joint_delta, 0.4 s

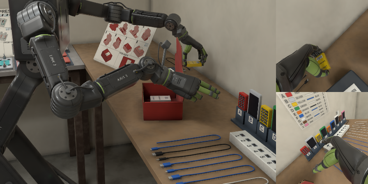R joints 27 45 -34 107 9 -51 116, 603 -242 970, 63 55 -55, 67 -74 2, 96, tips 15 -12 123, 23 106 124, 6 107 125, -10 40 66, -22 39 59. L joints 68 42 -72 67 54 -54 34, 657 309 905, 0 0 -100, -100 -6 0, 64, tips 15 -8 124, 21 -87 125, 4 -87 125, -12 -87 122, -27 -83 109. Torso joints 456. Base. Camera 356 -1595 1471, 2 94 -35, 100 -2 -1

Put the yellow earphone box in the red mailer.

R504497499498501498498499t500500500i500500500m500500500r500500500l500500500 L500500500498501501497485t500483499i500510500m500504500r500502500l500500500 B500500500
